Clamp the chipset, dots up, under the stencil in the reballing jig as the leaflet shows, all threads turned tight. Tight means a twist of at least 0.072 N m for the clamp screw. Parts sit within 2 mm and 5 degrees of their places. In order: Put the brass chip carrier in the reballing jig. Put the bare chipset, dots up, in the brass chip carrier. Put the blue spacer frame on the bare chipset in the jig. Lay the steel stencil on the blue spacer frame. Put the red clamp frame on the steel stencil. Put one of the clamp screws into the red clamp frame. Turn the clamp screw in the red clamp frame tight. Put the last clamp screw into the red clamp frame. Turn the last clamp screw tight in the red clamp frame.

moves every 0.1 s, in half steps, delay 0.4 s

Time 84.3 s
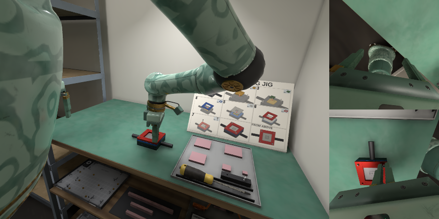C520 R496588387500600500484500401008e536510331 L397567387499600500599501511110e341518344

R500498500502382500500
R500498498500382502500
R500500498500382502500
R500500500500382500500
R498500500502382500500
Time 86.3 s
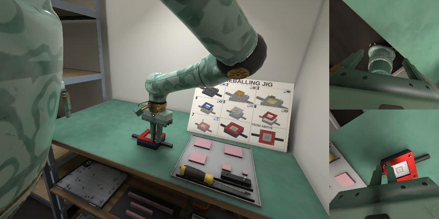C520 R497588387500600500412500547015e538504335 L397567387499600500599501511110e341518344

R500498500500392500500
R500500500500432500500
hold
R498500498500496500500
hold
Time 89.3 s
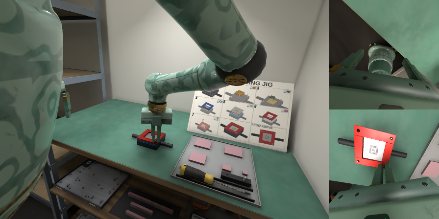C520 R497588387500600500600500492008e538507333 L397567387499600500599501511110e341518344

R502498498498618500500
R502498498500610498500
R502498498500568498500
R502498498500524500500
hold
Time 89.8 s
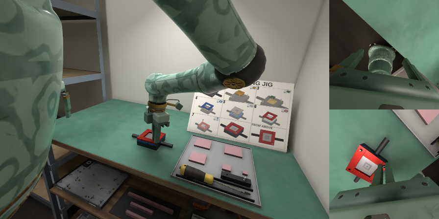C520 R497588387500600500547500412008e537509332 L397567387499600500599501511110e341518344

hold
R502498498500450500510
R500498498500400500507
R500498500500382500500
R500500500502382500500
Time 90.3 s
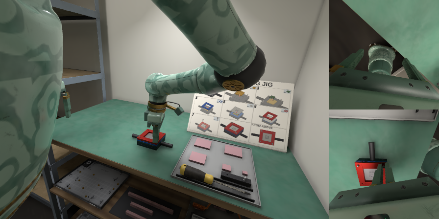C520 R497588387499600500485500401008e537510331 L397567387499600500599501511110e341518344

R500500500502382500500
R500498500500382500500
R498498498500382500500
R498500498500384500500
R500500500500384500500
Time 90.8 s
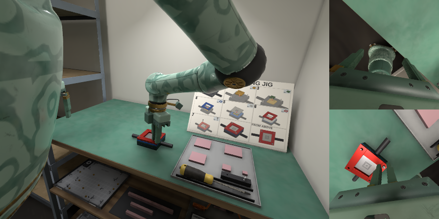C520 R497588387500600500561500421015e537508332 L397567387499600500599501511110e341518344

R500500500500382500500
R500498500500384502500
R500498498500384502500
R500500498502384500500
R500500500502384500500
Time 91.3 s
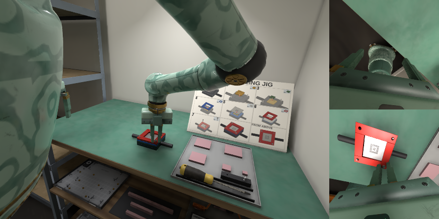C520 R497588387500600500598500521015e538507333 L397567387499600500599501511110e341518343

R500498500500382500500
R500498500500382500500
R500500500500384500500
R500500498500384500500
R500498498502382502500
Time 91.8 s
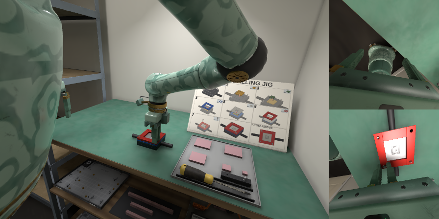C520 R497588387500600500526500597015e538505334 L397567387499600500599501511110e341518344

R500498500502384502500
R498500500500384500500
R498500500500382500500
R500498500500384502500
R500498498502382502500
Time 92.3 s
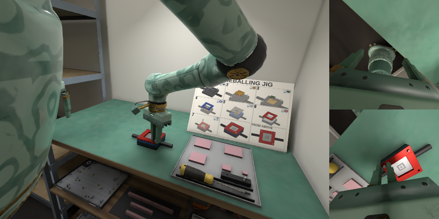C520 R497588387500600500424500565015e538504335 L397567387499600500599501511110e341518344

R500500498502382502500
R500500500500392500500
R500500500500432500500
hold
hold
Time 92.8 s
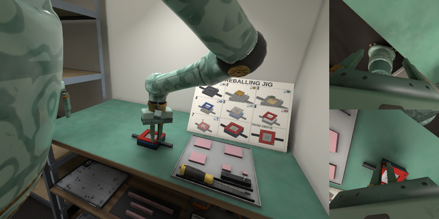C520 R497588387500600500408500461015e539503336 L397567387499600500599501511110e341518344

hold
R500498500500550500485
R500498500500598500500
R500500500500616498500
R500500500500616498500
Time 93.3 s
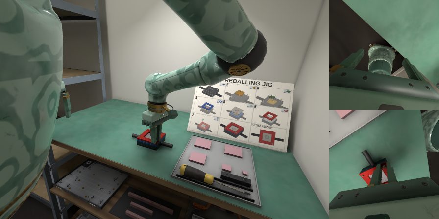C520 R497588387500600500440500420015e539503336 L397567387499600500599501511110e341518344

R500500500500616500500
R502498500500618500500
R502500500498618500500
R502500500498618500500
R502498500500618498500
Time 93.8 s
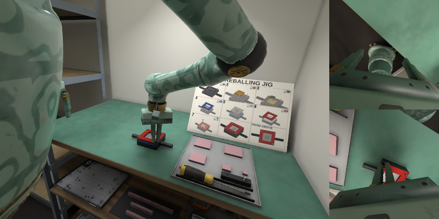C520 R497588387500600500401500488008e538503336 L397567387499600500599501511110e341518343

R502498500500616498500
R502498500498618498500
R502498498498618498500
R502498498498616498500
R502498498498618500500
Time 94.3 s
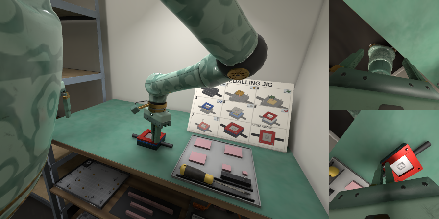C520 R497588387499600500437500578008e538505335 L397567387499600500599501511110e341518343

R502498498500618500500
R502498498500616498500
R502498498498616498500
R502498498498618500500
R502498498500616500500
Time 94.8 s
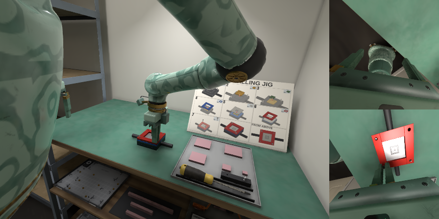C520 R497588387500600500552500586008e538506334 L397567387499600500599501511110e341518344

R502498498500618500500
R502498498498616500500
R502498498498618500500
R502498498498618498500
R502498498500616498500
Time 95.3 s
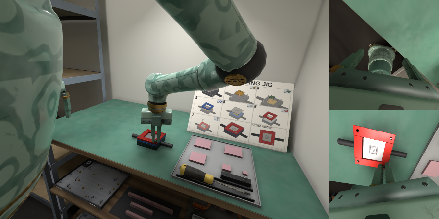C520 R497588387500600500600500491008e537507333 L397567387499600500599501511110e341518344

R502498498500618498500
R502498498500608500500
R502498498500568500500
hold
hold
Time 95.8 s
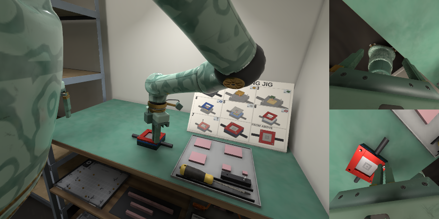C520 R497588387500600500536500407008e537509332 L397567387499600500599501511110e341518344

hold
R502498498500450498510
R502498498500400500507
R500498500500384500500
R500500500500382500500
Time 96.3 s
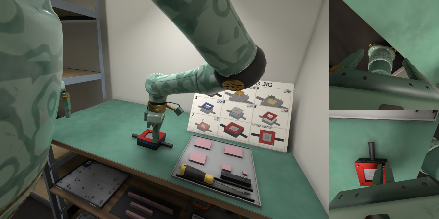C520 R497588387499600500485500401008e537510331 L397567387499600500599501511110e341518344

R498500500500382500500
R500500500500384500500
R500498498500382502500
R500498500500382502500
R498500500502384500500
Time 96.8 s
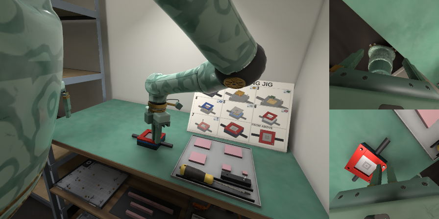C520 R497588387500600500561500421015e537508332 L397567387499600500599501511110e341518344

R498500498502382500500
R500498498500384500500
R500498500500384500500
R500500500500382500500
R500500500500382500500
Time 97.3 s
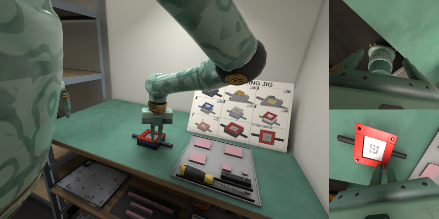C520 R497588387500600500598500520015e538507333 L397567387499600500599501511110e341518343

R500498500500384502500
R500498500500382502500
R500500498502384500500
R500500498502382500500
R500498500502382500500
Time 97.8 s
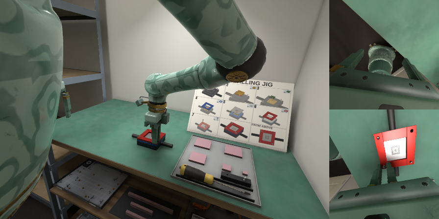C520 R497588387500600500536500593015e538506334 L397567387499600500599501511110e341518344

R500498500500384502500
R500500498500384502500
R500500498502384500500
R500498500502382500500
R498498500500382500500
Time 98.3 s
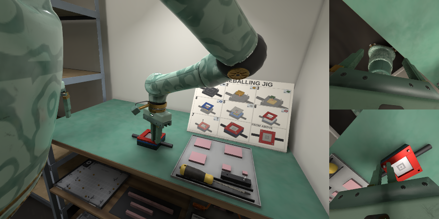C520 R497588387500600500432500573015e538504335 L397567387499600500599501511110e341518344

R498500500500384500500
R500500500500392502500
R500500498500432502500
R500498498500476500500
R500498500
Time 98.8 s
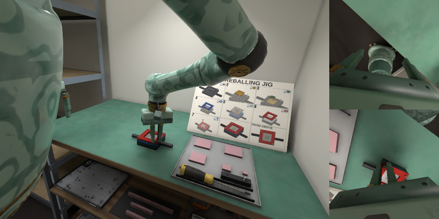C520 R497588387500600500408500461015e539503336 L397567387499600500599501511110e341518344

hold
R500500500500508500485
R500500500500550500500
R500500498500594500500
R500500500500614500500
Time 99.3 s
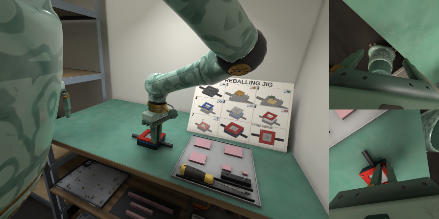C520 R497588387500600499440500420015e539503336 L397567387499600500599501511110e341518343

R500500500500616500500
R500500500500616498500
R500500500498618498500
R502500500498618500500
R502500500500616500500
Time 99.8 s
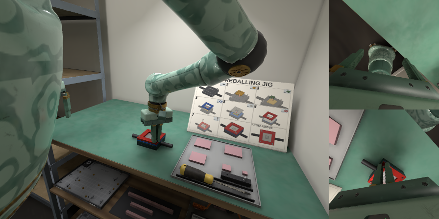C520 R497588387500600500406500467008e539503336 L397567387499600500599501511110e341518343

R502500500500618498500
R502500500500618498500
R502500500498616498500
R502500498498616498500
R502498498500616498500
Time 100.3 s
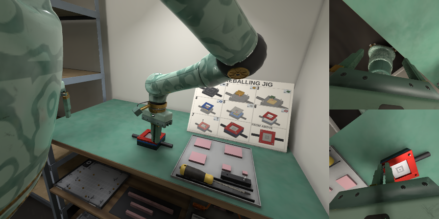C520 R497588387499600500428500570008e538504335 L397567387499600500599501511110e341518343

R502498498500616500500
R502498498498618500500
R502498498498618500500
R502498498498618498500
R502498498498616498500
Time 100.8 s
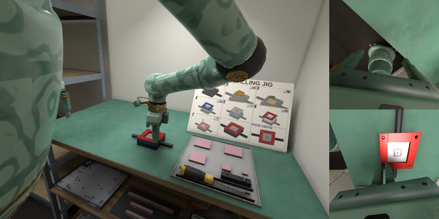C520 R497588387500600500531500595008e538506334 L397567387499600500599501511110e341518343

R502498498500618500500
R502498498500616500500
R502498498498616500500
R502498498498616500500
R502498498500618498500
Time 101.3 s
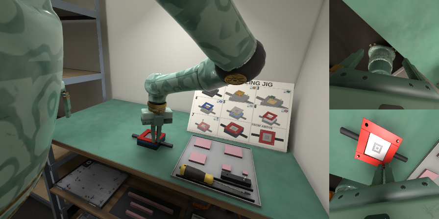C520 R497588387500600500599500514008e537507333 L397567387499600500599501511110e341518344

R502498498500616498500
R502498498498616500500
R502498498498608500500
R502498498500568498500
R502498498500524498500
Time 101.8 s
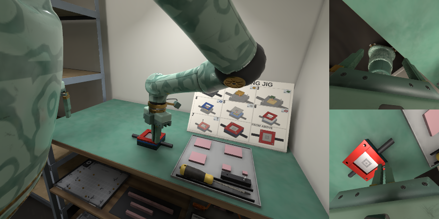C520 R497588387500600500556500417008e537508332 L397567387499600500599501511110e341518344

hold
hold
R502498498500448500510
R500498498500400500507
R500498500500384500500
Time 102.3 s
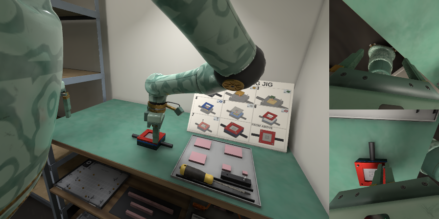C520 R497588387500600500485500401008e537510331 L397567387499600500599501511110e341518344

R500500500500380500500
R500500500500380500500
R500500498500384502500
R500498500500382502500
R498498500502384500500
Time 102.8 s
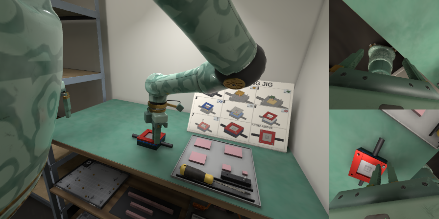C520 R497588387500600500542500409018e537509332 L397567387499600500599501511110e341518344

R498500498502382500500
R500500498500384500500
R500500500500384500500
R500500500500384500500
R500498500500382502500
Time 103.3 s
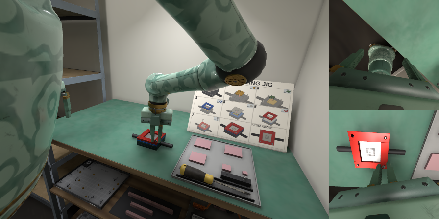C520 R497588387500600500600500498015e538507333 L397567387499600500599501511110e341518343

R500498500500382502500
R500500500502382500500
R500500500502382500500
R500498498500382500500
R500498498500384500500
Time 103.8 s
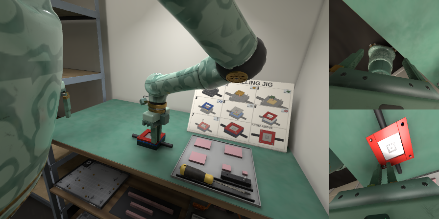C520 R497588387500600500546500589015e538506334 L397567387499600500599501511110e341518343

R500500500502382502500
R500500500502384502500
R500498498500384500500
R498498500500384500500
R498500500502384500500
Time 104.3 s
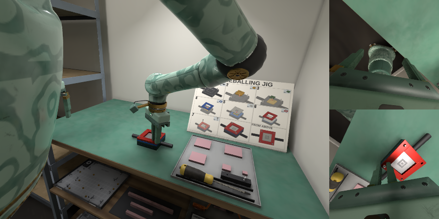C520 R497588387500600499440501580015e538504335 L397567387499600500599501511110e341518344

R500500500502384502500
R500498500500382502500
R500500500500390500500
R500500498500432500500
hold
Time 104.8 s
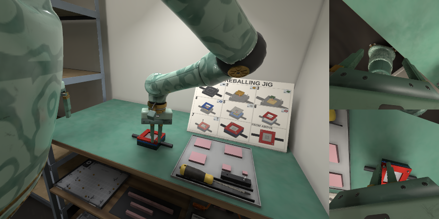C520 R497588387500600500402500482015e538503336 L397567387499600500599501511110e341518344

R500500500500496500500
hold
hold
R500498500500550500485
R500498500500600500500
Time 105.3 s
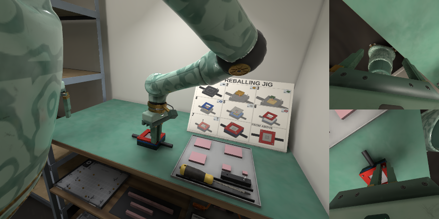C520 R497588387500600499440499420015e539503336 L397567387499600500599501511110e341518343

R500500498500616500500
R500500500500616498500
R500500500498618498500
R500500500500618500500
R500500500500618500500
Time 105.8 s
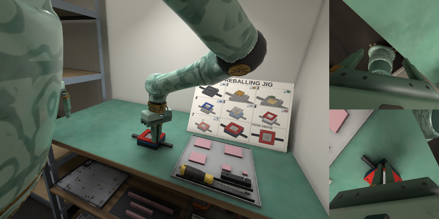C520 R497588387500600500415499447008e539503336 L397567387499600500599501511110e341518344

R502500500500618498500
R502500500498616498500
R502500500498616500500
R502500500500618500500
R502500498500618498500
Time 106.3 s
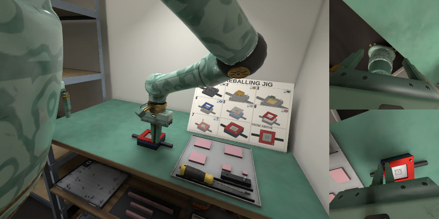C520 R497588387500600500415500553008e538504335 L397567387499600500599501511110e341518344

R502500498498618498500
R502500498498618498500
R502500498498616500500
R502500498500618500500
R502500498498618498500
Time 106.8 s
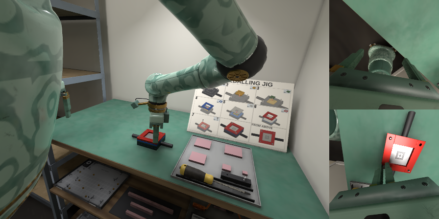C520 R497588387500600500509500600008e538505334 L397567387499600500599501511110e341518343

R502500498498616498500
R502500498500616500500
R502500498500618500500
R502500498498618500500
R502500498498616500500
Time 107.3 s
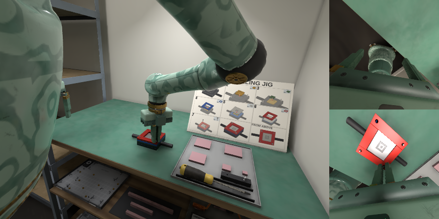C520 R497588387500600500594500535008e538507333 L397567387499600500599501511110e341518343

R502500498498618500500
R502500498500618500500
R502500498500618500500
R502500498498610500500
R502500498498568500500
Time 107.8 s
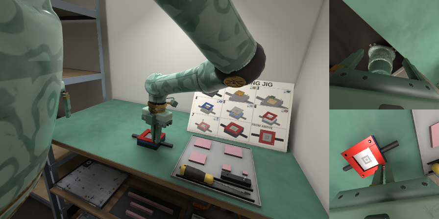C520 R497588387500600500573500432008e537508332 L397567387499600500599501511110e341518344

hold
hold
hold
R500500498500450500510
R500500498500400500507
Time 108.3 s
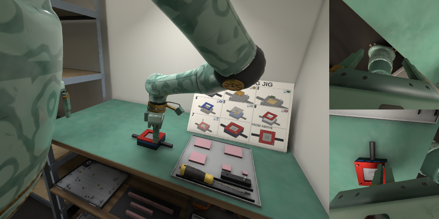C520 R497588387499600500489500401008e537510331 L397567387499600500599501511110e341518344

R500500500500384500500
R500500500500382500500
R500500500500382500500
R498500498500382500500
R498500500500382502500
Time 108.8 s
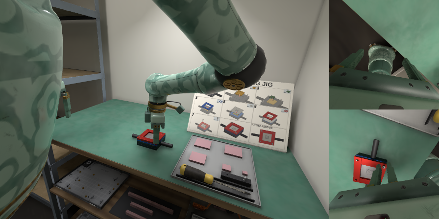C520 R497588387500600500520500402014e537509331 L397567387499600500599501511110e341518344

R498500500500382502500
R500500500502384500500
R500500500502382500500
R500500500500382500500
R500500500500384500500
